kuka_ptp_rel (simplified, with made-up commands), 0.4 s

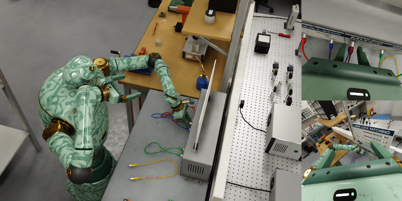R joints 115 39 -42 118 -113 86 20, 367 -47 566, 54 79 -29, 81 -58 -8, 110. L joints 93 40 -90 99 -146 86 40, 599 186 118, 52 0 -86, 2 -100 2, 34. Torso joints 348. Base. Camera 752 -866 1475, -22 63 -75, 95 32 -1

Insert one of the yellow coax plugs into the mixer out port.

L: PTP_REL {A1 0.57, A2 0.34, A3 0.02, A4 1.08, A5 0.01, A6 0.81, A7 0.19}
